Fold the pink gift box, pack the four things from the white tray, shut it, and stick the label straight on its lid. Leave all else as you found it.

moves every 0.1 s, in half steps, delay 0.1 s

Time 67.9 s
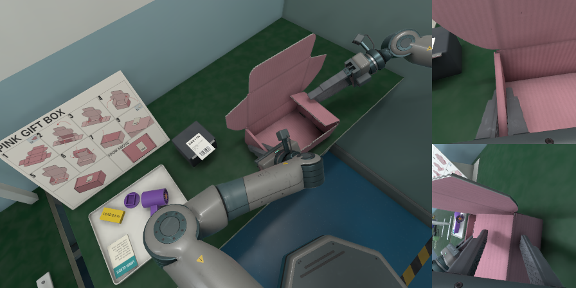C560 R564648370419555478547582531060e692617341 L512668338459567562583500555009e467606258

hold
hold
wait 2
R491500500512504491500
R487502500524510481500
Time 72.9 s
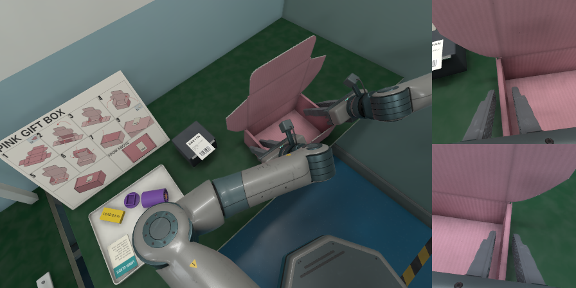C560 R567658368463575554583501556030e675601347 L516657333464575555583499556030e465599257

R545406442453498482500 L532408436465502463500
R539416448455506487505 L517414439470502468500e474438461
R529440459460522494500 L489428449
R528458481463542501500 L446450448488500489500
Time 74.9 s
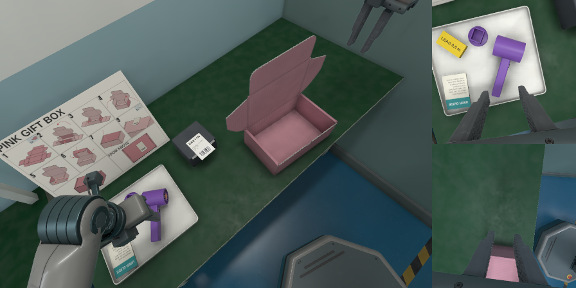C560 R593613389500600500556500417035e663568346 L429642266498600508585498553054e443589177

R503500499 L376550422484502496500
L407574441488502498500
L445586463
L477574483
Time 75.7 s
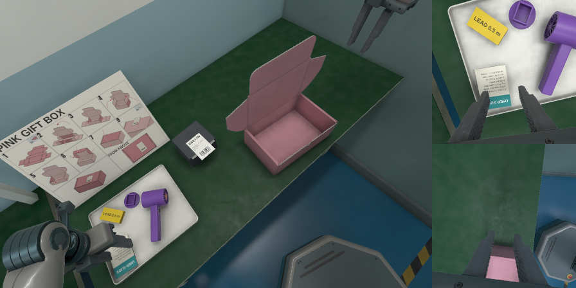C560 R593613389500600500556500417035e664568346 L410658255500600500586500552054e443593176

hold
hold
hold
R506500501
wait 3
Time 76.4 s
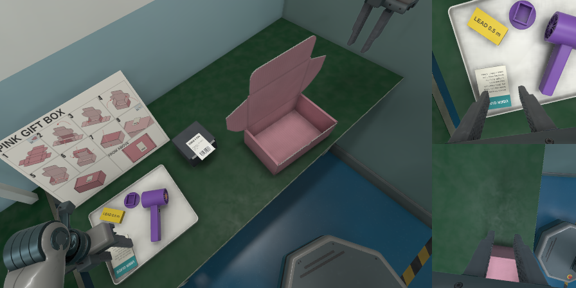C560 R593613389500600500556500417035e664568346 L410658255500600500586500552054e443593176

R503498499
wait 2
L488516489
L473538479500498500500
L470560475
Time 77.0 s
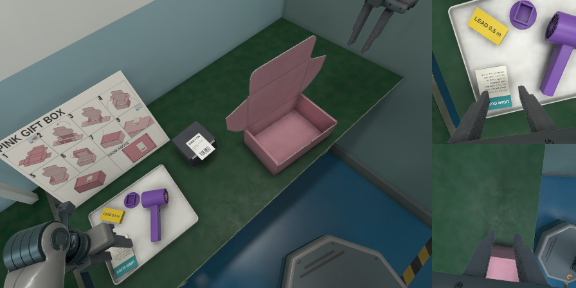C560 R593613389500600500556500417035e664568346 L409661254500600500586500552054e443593175

L478568481
L490556490
L497536494
L501518498
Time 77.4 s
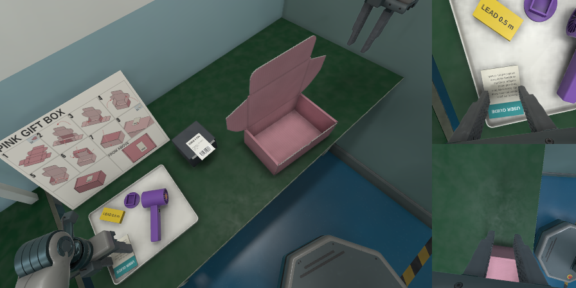C560 R593613389500600500556500417035e664568346 L406671251500600500585500552054e443596175

Le498498508
L510500503
L516500509
L520500513
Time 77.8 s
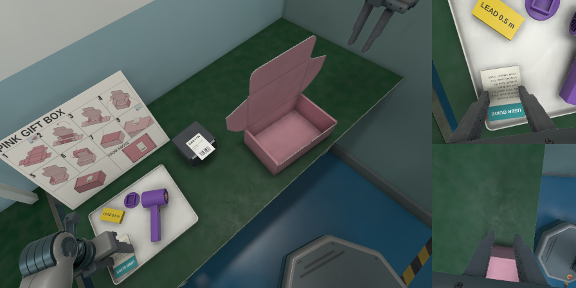C560 R593613389500600500556500417035e664568346 L406671252500600500585500552054e443595175

L524500515
L525500516
L524500515
L516496509
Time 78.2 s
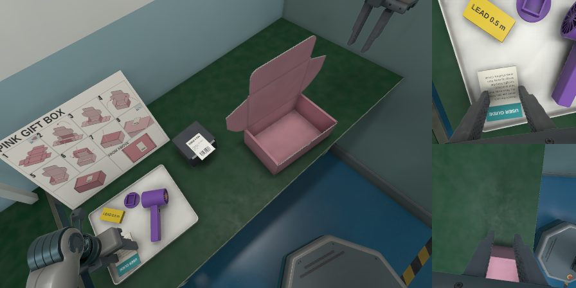C560 R593613389500600500556500417035e664568346 L409671254500600500585500552054e443595176

L507488504500500500540
L503478499
L501468498
L501464498
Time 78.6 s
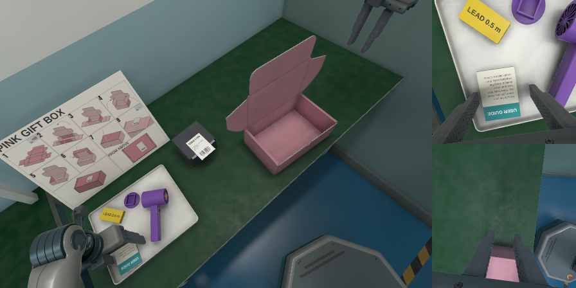C560 R593613389500600500556500417035e664568346 L410669255500600500585500552094e443595176

L501464498
L501474498
hold
L503492499
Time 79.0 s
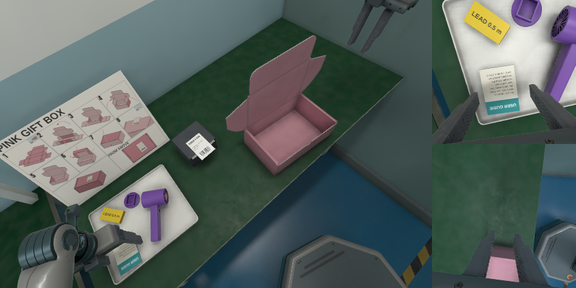C560 R593613389500600500556500417035e664568346 L410665254500600500585500552094e443594176

hold
hold
hold
L496522495500500500497
L490542493
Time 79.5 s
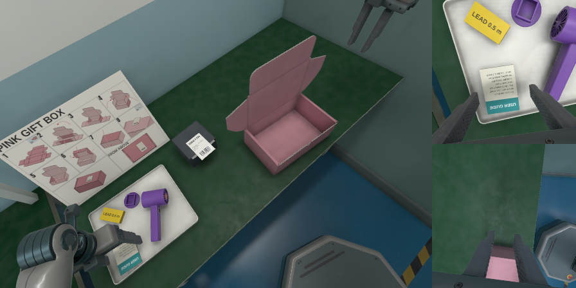C560 R593613389500600500556500417035e664568346 L410665254500600500585500552094e443594176

L491548491500498500497
L494534494
L499516497500500500497
hold
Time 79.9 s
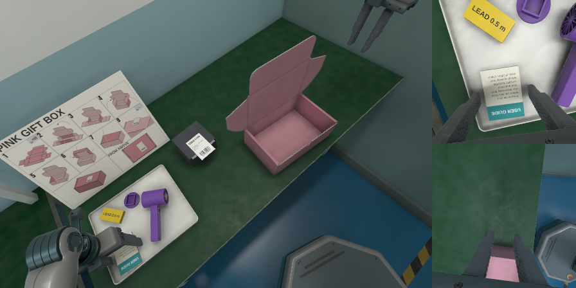C560 R593613389500600500556500417035e664568346 L408672253500600500585500553085e443596176

L503498499500500500497
hold
L503498499502500501497
hold
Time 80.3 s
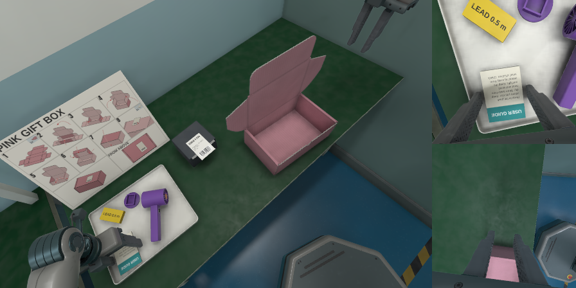C560 R593613389500600500556500417035e664568346 L408672253501600500585500553082e443596176

L503496499500500500497
hold
L503496499500500500497
hold
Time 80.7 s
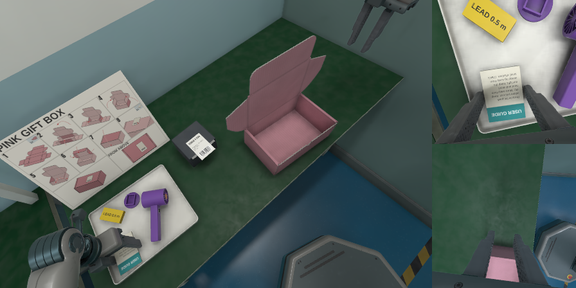C560 R593613389500600500556500417035e664568346 L408672253501600500585499553073e443596176

L501498498499500502497
hold
L503498499500500500497
hold
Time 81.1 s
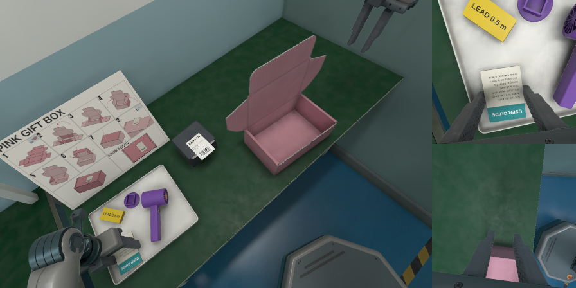C560 R593613389500600500556500417035e664568346 L408672253500600500585500553070e443596176

hold
L503496499
L501486498
L501470498
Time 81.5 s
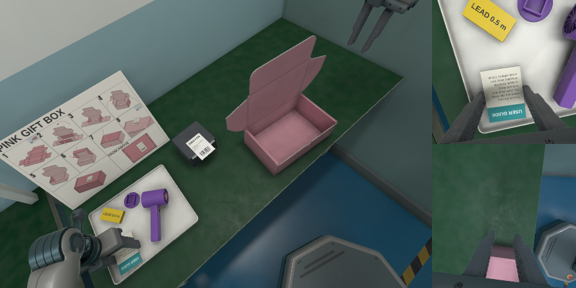C560 R593613389500600500556500417035e664568346 L408672253500600500585500553070e443596176

L502444501
L503426499e497480505
L503436499e498480504
hold
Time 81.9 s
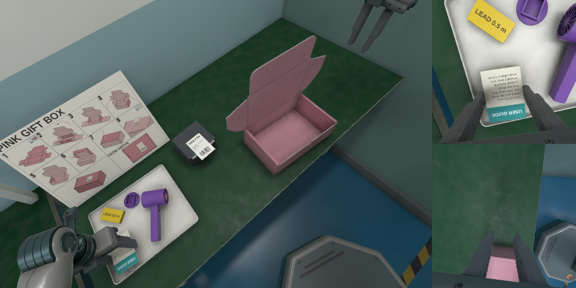C560 R593613389500600500556500417035e664568346 L408664254500600500585500553070e443593175

hold
hold
L503496499
hold
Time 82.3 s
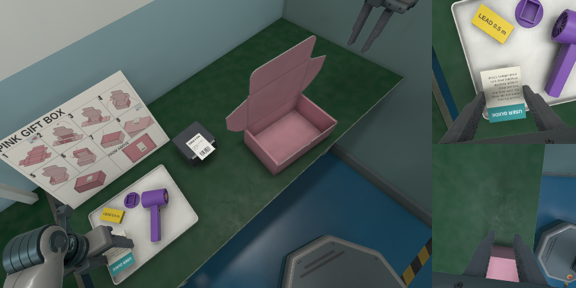C560 R593613389500600500556500417035e664568346 L408661253500600500585500553070e443593175

L503478499
L503446499
L518412510
L546388525
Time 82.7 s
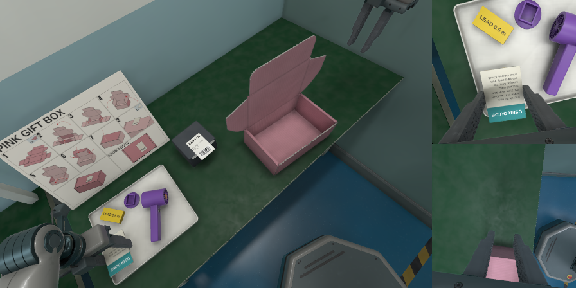C560 R593613389500600500556500417035e664568346 L409655254501600500585499553070e443591175

L583396545
L620430565499498502500
L643464577e496490554
L656486586e496488566
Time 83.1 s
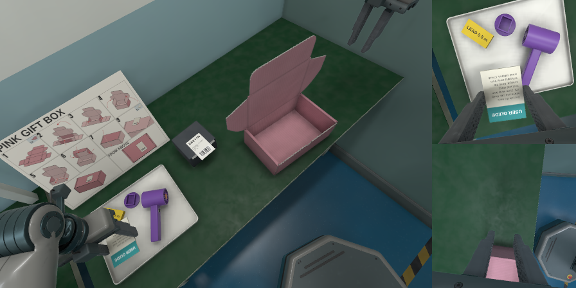C560 R593613389500600500556500417035e664568346 L425642263499600500585500553070e443589181

L660494586
L664496588499498497500
L664496588
L665496589501498498500
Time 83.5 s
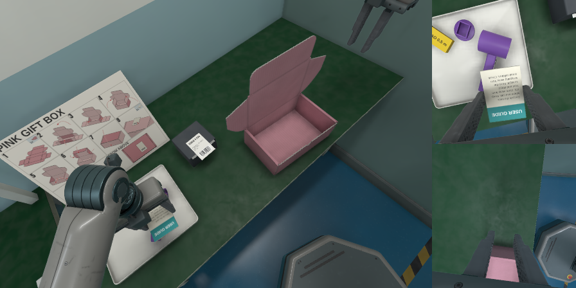C560 R593613389500600500556500417035e664568346 L450641278499600500584501554070e442587194

L665496589501498498500e513492623
L664496588e522488632
L664496588501498498500e529486636
L664498588e540486644
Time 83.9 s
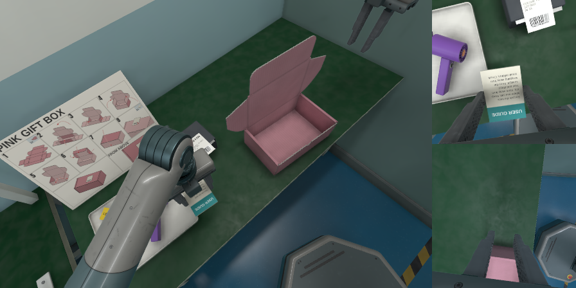C560 R593614389500600500556500417035e664568346 L476641292499600500583501555070e445585214

L660498591
L656502598
L650508606
L647514611
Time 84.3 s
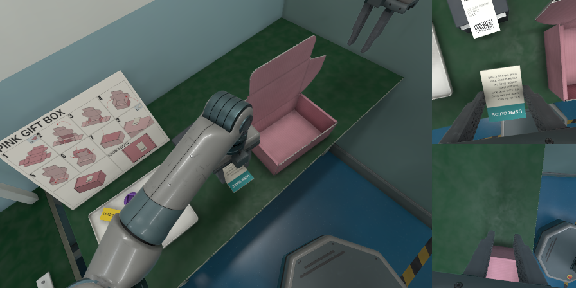C560 R593613389500600500556500417035e664568346 L498641306500600499583501555070e451584232

L642518615
L640518616e604506640
L627518605e605502625
L607514588503498499500
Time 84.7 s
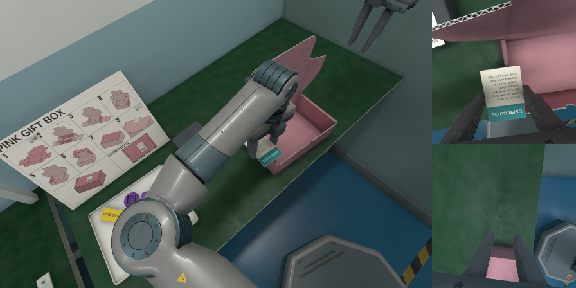C560 R593613390500600500556500417035e664568346 L523645327500600499583501555070e470584262

L576510561
L541504534
hold
hold
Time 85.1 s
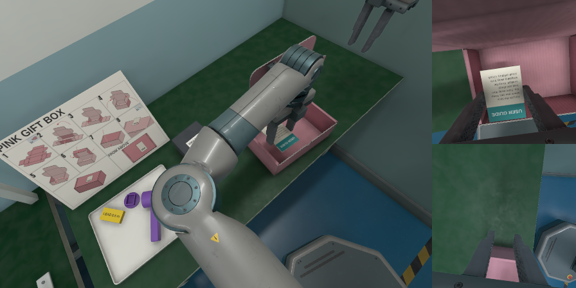C560 R593614390500600500556500417035e664568346 L533646335500600500583500556070e478585271

hold
hold
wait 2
L497498496
hold
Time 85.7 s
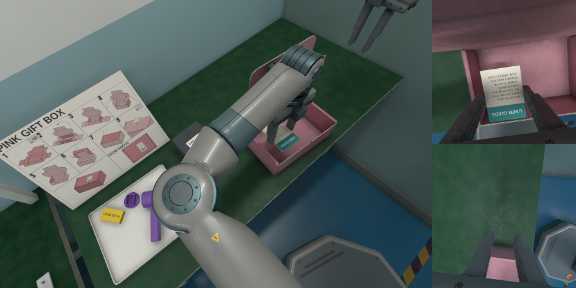C560 R593613389500600500556500417035e664568346 L533646336500600500583500556070e478585271

L496498498
hold
hold
L499498497
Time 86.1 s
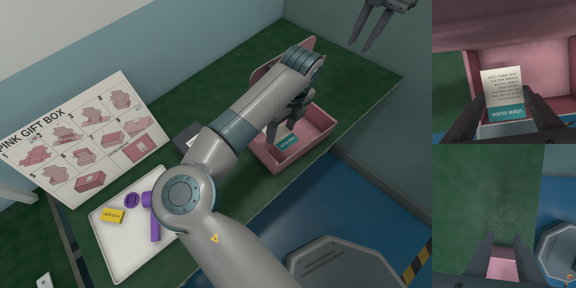C560 R593613389500600500556500417035e664568346 L532646335500600500583500556070e478585270

hold
L499502497
L501520498
L501544498499502502500
L501572498
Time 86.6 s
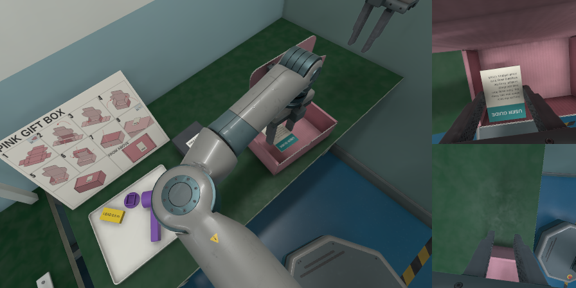C560 R593613389500600500556500417035e664568346 L532648335500600500583500556070e477585270

L500592500
L498606499
L498608499e501562498
L499584497
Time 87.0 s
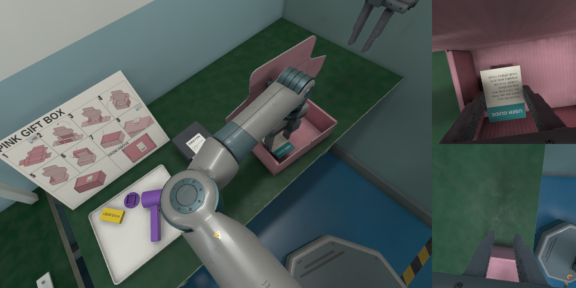C560 R593613389500600500556500417035e664568346 L532665336499600499583501555070e478596271

L502554496500500500507
L501526498
L501510498
hold
